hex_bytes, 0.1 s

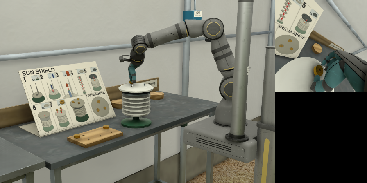R -25 326 1628, 0 100 0, -18 0 98, 20, tips 14 16 91, 14 62 91, 5 36 62. Base. Camera 1355, 0 22 98, 100 0 0

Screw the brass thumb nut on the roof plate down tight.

80680080B8027FF584C09800800800800800800800800800800800800
